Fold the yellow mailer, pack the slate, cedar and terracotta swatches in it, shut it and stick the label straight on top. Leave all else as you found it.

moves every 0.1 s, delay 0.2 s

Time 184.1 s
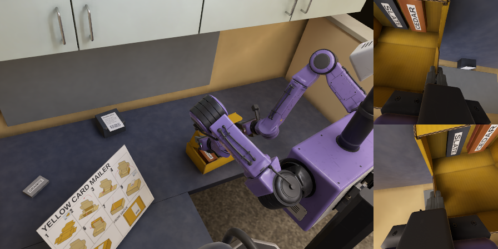C545 R591757515458558570414501448002e646651497 L542757487460558571412497452006e534653418

R510523483529498516500 L511526482528503517500
R507517488520499511500e477553473 L509519488520503512500
hold
L503505496
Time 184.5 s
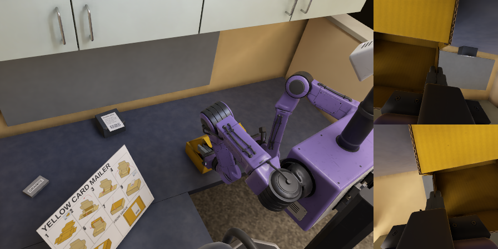C545 R594765509451523584414501449002e627671485 L545764482451523584413499450006e546671433

hold
hold
hold
R500499500499500500514
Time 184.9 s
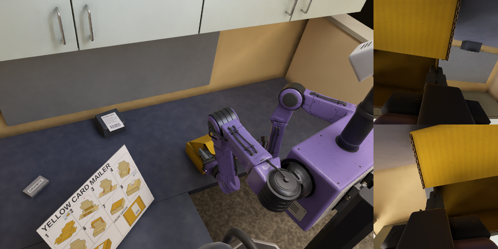C545 R594767507450512585414502449002e624679481 L547767480452512587413499451006e552679437

hold
hold
R500500500500500500500
R503500497
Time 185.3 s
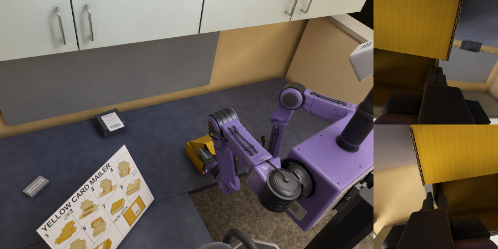C545 R594767507449512585414501449016e624679481 L547767480451512587413499451006e552679437

R509498488500499500500e499501498
R516497479500498500500e499503498
R521495472e498501497
R527493477498497499496e504498507
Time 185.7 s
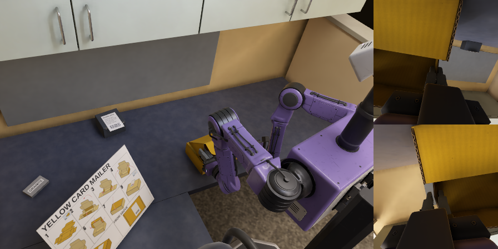C545 R596767506449512585414501449016e624679481 L547767480451512587413499451006e552679437

R535487493491495495500e524481534 Le500500500
R538480512484493490500e554460564
R529473528477491487500
R514469536472489485496
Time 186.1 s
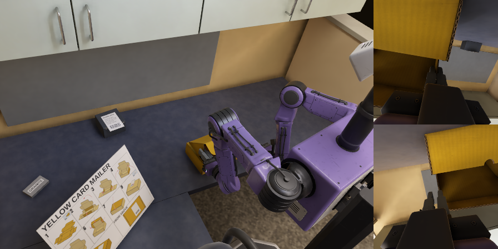C545 R604764500447517583416501445012e625678483 L547767480452512587413499451006e552679437

R497471536469487485500
R485476533467487484500
R475483529465487483500
R465489526464486482500e558458497
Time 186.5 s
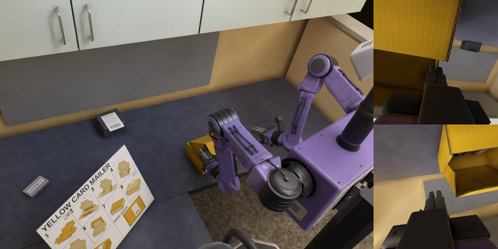C545 R609756511444547568422499437006e653658505 L547767480451512587413499451006e552679437

R457494524462486482494
R448499518464487484500
R441502512466488486500
R433508502472490489500e395490438
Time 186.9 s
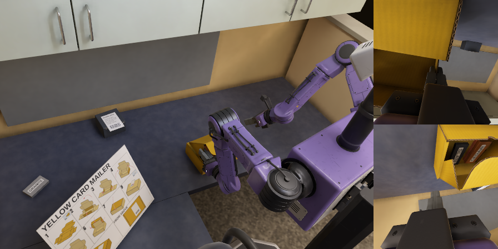C545 R600755520450577539430489430000e674643506 L547767480451512587413499451006e552679437

R427515492479492492500e395514438
R424523482483493493500e410538447
R426531476486494493500e427554458
R442531474489495494500
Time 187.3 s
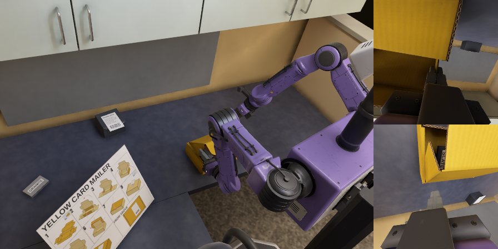C545 R581758522457590509435476428000e648638491 L547767480452512587413499451006e552679437

R466526476
R488519482
R500513489 L500501500500500500510
hold
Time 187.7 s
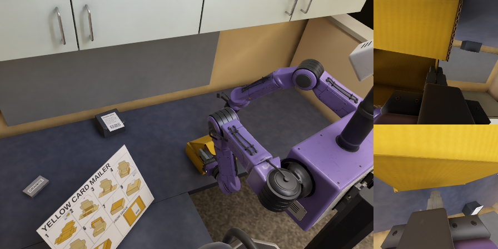C545 R564766515462593497437472428000e629652481 L547767480452512587413499451006e552679437

hold
hold
hold
L505498492500499500500
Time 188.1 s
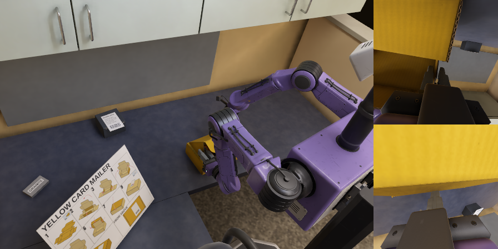C545 R564769513462593497437472428000e628654480 L547767480452512587413499451016e552679437

L513496482
L520495473500498500500
L524494467500498500493e515503507
L531494466500502500500e514506506
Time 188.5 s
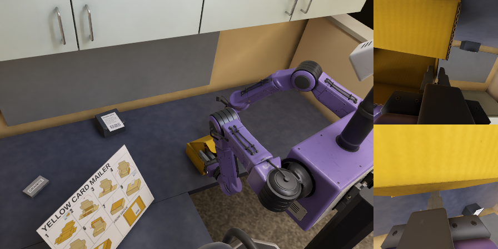C545 R564769513462593497437472428000e628654480 L548767478451513586413499451016e553679437

L539493467500510500491e514508505
L548490477501519500500e514503506
L553485491501526499500e506495503
R502503497 L558479506501532499500e491486497
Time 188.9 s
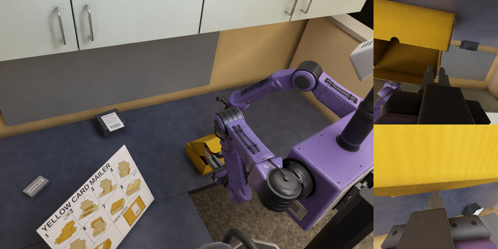C545 R564769513462592497437472428000e628654481 L557765468453513587412499452016e557680439

R503505495 L559474516501536499495e474477489
R503506494 L549476516501531499500e473480487
Le480486490
L516491505
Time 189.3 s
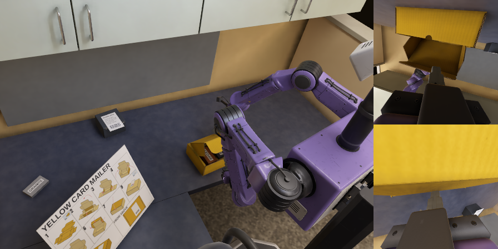C545 R565770512462592497437472428000e628654481 L575759468484513598401500484000e557677439

hold
hold
R501500500
hold
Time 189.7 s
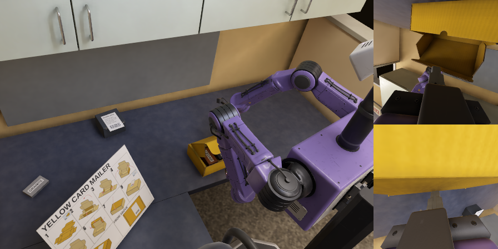C545 R565770511462593497437472428000e628654481 L581756469497513599400501497000e552674437

R502501498500501500500 L502500494500502500500
R504502497500502500500 L505500487500505500500
R506503495500503500500 L507500485
R506504494500504500500 L505500488500504500500
R505503495 L503500494
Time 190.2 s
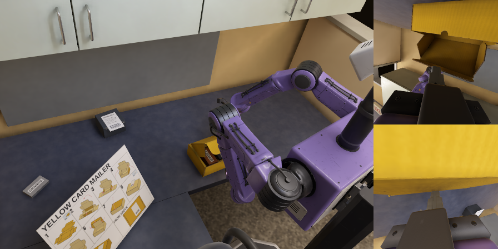C545 R565770511462592497437472428000e628654481 L581756469498513599400500498000e552674437

hold
R501501499500501500500
hold
hold
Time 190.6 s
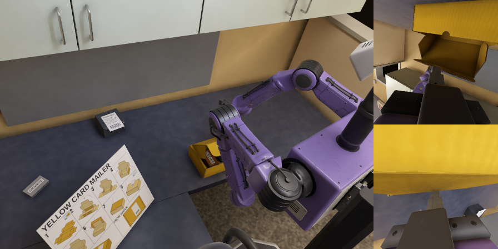C545 R567771510462592498434472430000e628653481 L582756465502513599400500502000e552675437

L498484504500501500500
L494470510
L486466521500502500500
L480473531500503500500
L475486540e501468493
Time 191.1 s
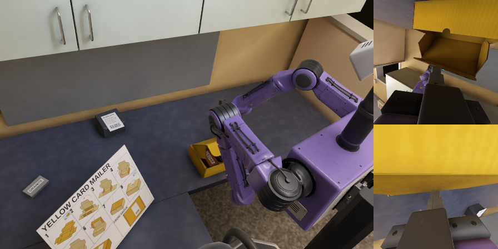C545 R567772510462592499434472431000e628653481 L582753466503513599400501503000e551671436

L474497542500503500500
L479502533
hold
hold
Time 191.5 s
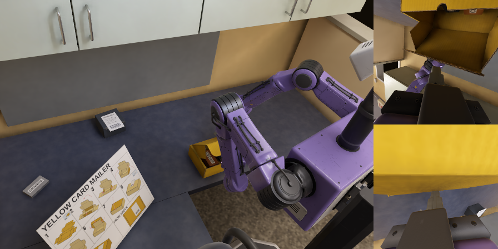C545 R567772510462592499434472431000e628653481 L576747477505512599400501505000e551659434

hold
hold
hold
hold
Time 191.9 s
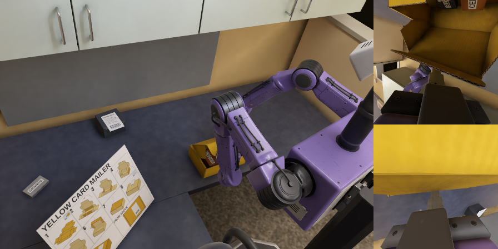C545 R567772510462592499434472431000e628653481 L573747482506513599400500506000e551658434

L501502500
L501504499
L502506498
L502507497
L502507496
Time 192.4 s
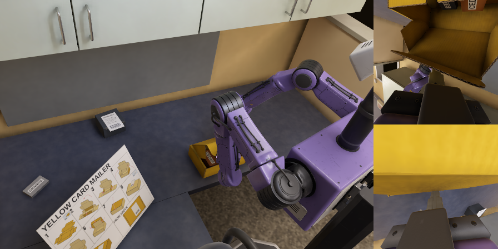C545 R567772510462592499434472431000e628653481 L573748482506513599400500506000e551659434

L502507496
R501500498 L502508496
R501499497500501500500 L502508496
R502499496 L502508496
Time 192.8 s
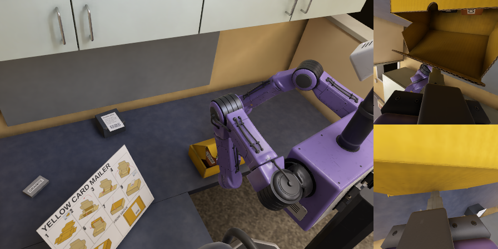C545 R567772509462592498434472431000e628653481 L573750480506512599400500506000e551661434

R502499496500502500500 L502507496
R503499495 L502507496
R503499495 L502507497
R503499495500501500500 L501508497
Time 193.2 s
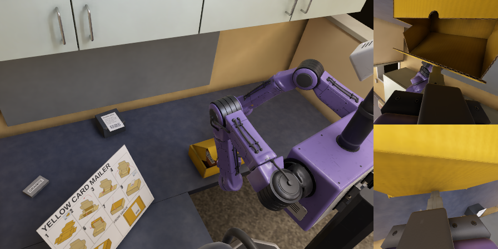C545 R568771508462592499433472431000e629652481 L574752479506512599400500506000e551664435

R503499495 L502508497
R502499495499501500500 L502508497
R502499495499501500500 L502508497
R503499495 L502508497
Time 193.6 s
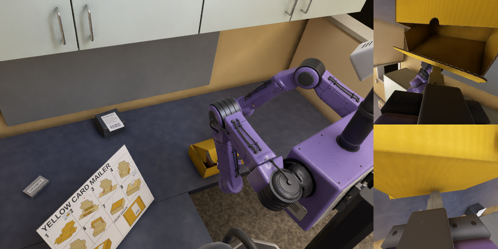C545 R568771507462592500432472432000e629651480 L575754478506512599400500506000e550666435

R503499495500502500500
R503499495 L500504499
R502499496 L500502500
hold
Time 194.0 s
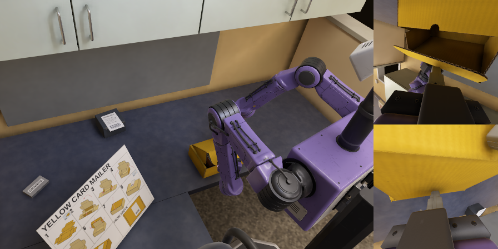C545 R569770505462592499432471433000e630650480 L575756477506513599400500506000e550669435

hold
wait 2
R501501499 L502497497
R501502499 L505495492
L508501481e502506502
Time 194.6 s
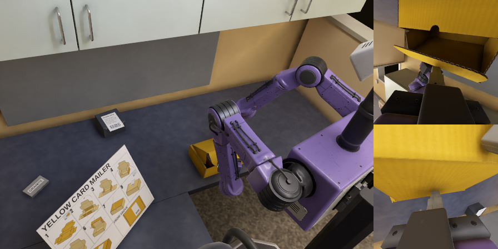C545 R570770504462592500431471434000e630649480 L575756477506513599400500506000e550669435

L510509473
L506519478
L501524491
R501502498 L495525505
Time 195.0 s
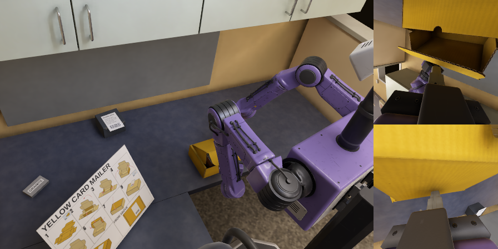C545 R570770505462592500431471434000e630649480 L577756472506513599400500506000e551670436

L492525514
R501502499 L490522519
R501503499 L489520521
R501505498 L492518514
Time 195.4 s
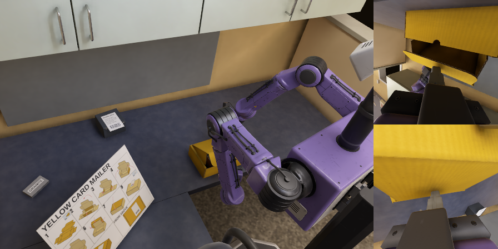C545 R570770504462592500431471434000e630649480 L577762471507512599400500507000e551678436

R502506497 L496516507
R502508496 L500515499
R503509495 L503514495
R502508495 L506510490
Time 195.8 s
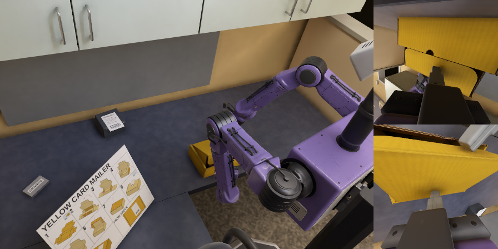C545 R570771504462592500431471434000e630649481 L574769476507512599400500507000e551682436

R502508495 L508505483e502509500
R502509495 L508495474e500502500
R502509496 L507486466
R502509496 L504480462
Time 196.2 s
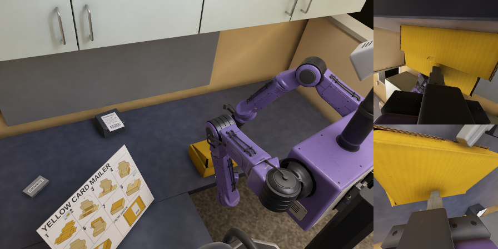C545 R570772503461592501431472434000e630650482 L575772474506513599400500506000e551686436

R502510496 L503478462
R502511496 L502483472
R502511497 L501489483
R501511498
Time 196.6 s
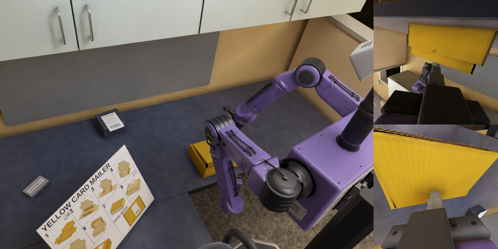C545 R571774502461592500431471434000e630651482 L577768463506513599400500506000e549685435

R501510499
hold
hold
hold
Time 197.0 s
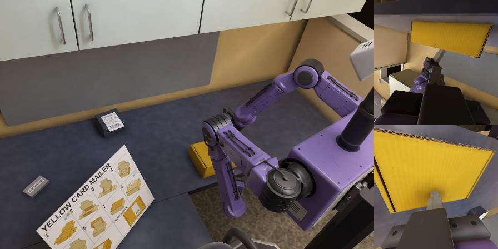C545 R571777502462592500431471434000e630654484 L577765458506513599400500506000e547684434

L500500501
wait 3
R503493501
R506481502
R508469503
R508463504500501500500
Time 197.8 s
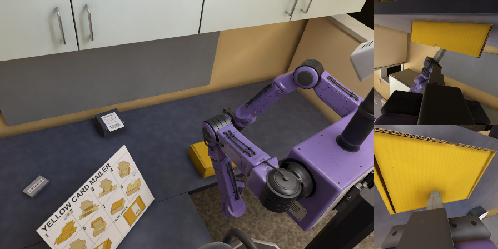C545 R571777502461592500431471434000e630654484 L577765458506513599400500506000e547684434

R507471503
R504482502
hold
hold
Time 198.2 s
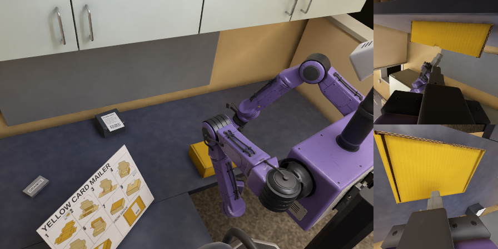C545 R574768502462592500431471434000e633645481 L577765459506513599400500506000e547684434

hold
hold
B500500499
B501500491
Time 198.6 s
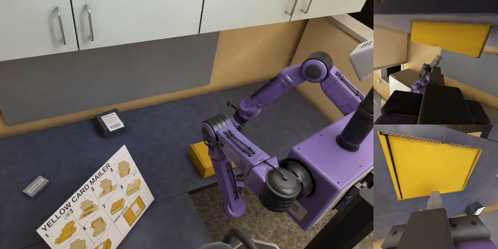C545 R574766503462592500430471434000e633644480 L577765459506513599400500506000e547684434

B504500476
R501501501 B507500458
R502501502 L501500502 B509500443
B511499433
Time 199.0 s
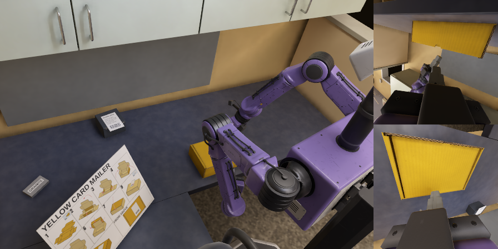C545 R575766504462592501429471435000e635644481 L578765459508513599400500508000e548684437

R502500501 L502500501 B512499427
B512499428
B511499433
B510499443
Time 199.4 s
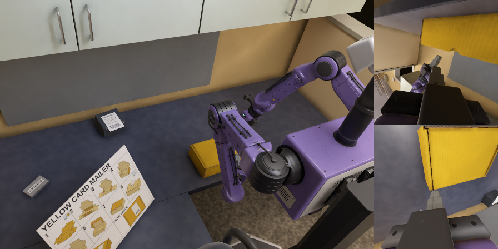C545 R595766519463592508419471449000e649644486 L590765475526513596404500526000e555684457

B507500456
R499500499 B504500474
hold
R497499498 L498499498
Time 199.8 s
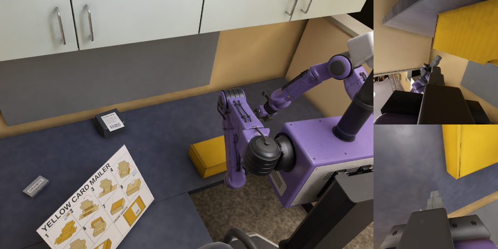C545 R615766529464592514411471464000e662644487 L602765487542513590409500542000e565684474

hold
R499500500
hold
hold
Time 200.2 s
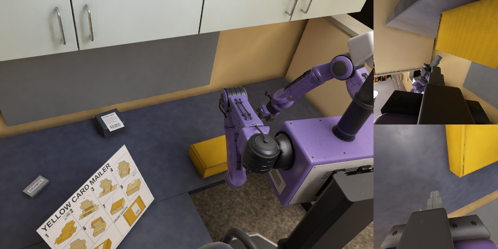C545 R617766529465592515411471465000e663644487 L604765487543513589410500544000e566684476

hold
hold
L476494500499498506510
L452489501497497513508
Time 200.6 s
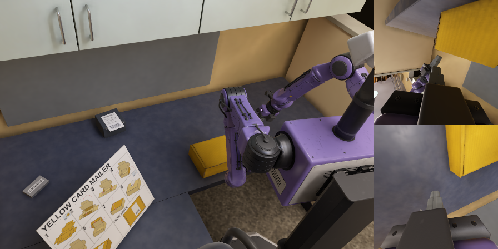C545 R617766530465592515411471465000e663644487 L603765487543513589410500543000e566684476

L430484501496495518500e488458499
L420483502495494521504e492454498
L416484502495494522500e496458497
L415486504494494523504
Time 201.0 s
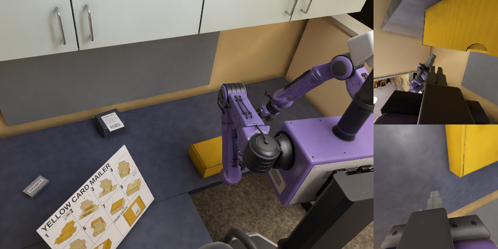C545 R617766530465592514411471465000e663644487 L596763488541517590409495542006e564678476

L414489505494494524500
L413491507494494525503
L412494508493493525500e504481497
L412497509493493526504e503487498
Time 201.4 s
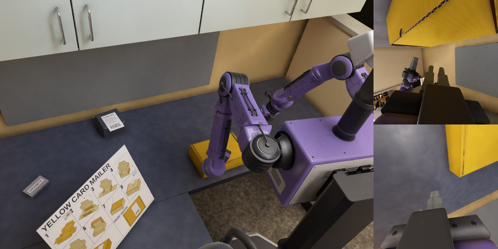C545 R617766530465592514411471465000e663644487 L568759489529531590411474538014e562666475

L412499510493493526500e502495499
L412501511493494526504e499501500
L412504512492494526500e498506501
L412506513492494526504e494511501
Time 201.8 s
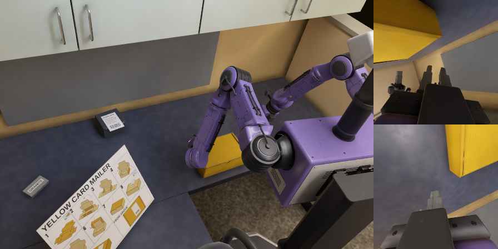C545 R617766530465592515411471465000e663644487 L542757492514543589419453535021e563661474

L412508513492494526500e489514500
L412510514492493525503e486518499
L413512514492493525500e483522498
L413513515492493524504e481525497
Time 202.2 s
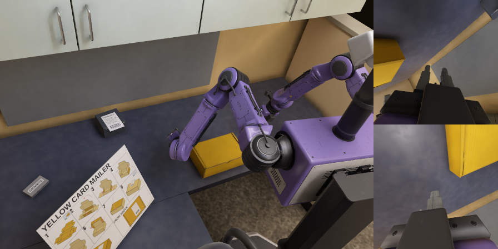C545 R617766530465592515411471465000e663644487 L516759496497550586432436535029e561664474

L414514515492493524500e480529496
L415515516492493523503e477531494
Re500500500 L416515516492493522500e474533490
L416515516493493521503e472535487
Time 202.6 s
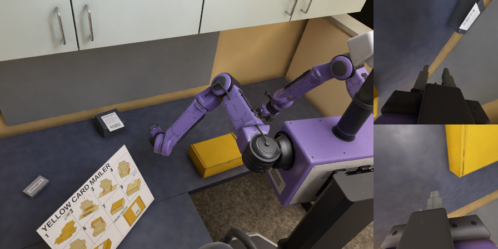C545 R617766530465592515411471465000e663644487 L493762500481553582445424536036e555671473

L416516516493493521500
L420515515493494519500
L441511511495495514500
L465506506
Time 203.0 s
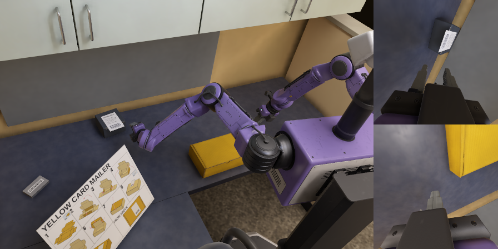C545 R617766530465592515411471465000e663644487 L464767507461552576463416539042e546681470

L486502502498498504500
hold
L500500501
hold
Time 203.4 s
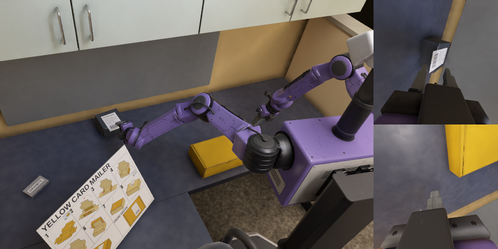C545 R617766530465592515411471465000e663644487 L449770509453550572471414541042e539688465

hold
L495505507
L491509513
L487513519
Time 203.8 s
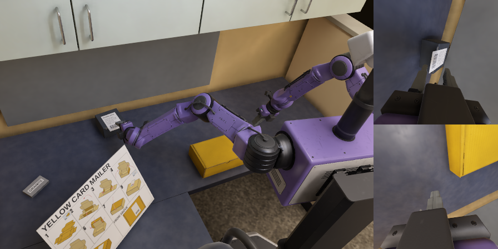C545 R617766530465592515411471465000e663644487 L449770510452550572472414542042e539688465

L485515521
L485516522
L485514520
L490508513
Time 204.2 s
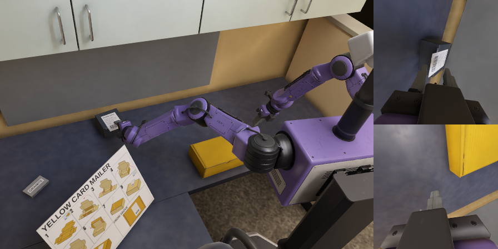C545 R617766530465592515411471465000e663644487 L446774514452550572472414542042e536692462

L495501506500500501486
L500497500
L502495499500501500476
L502495499
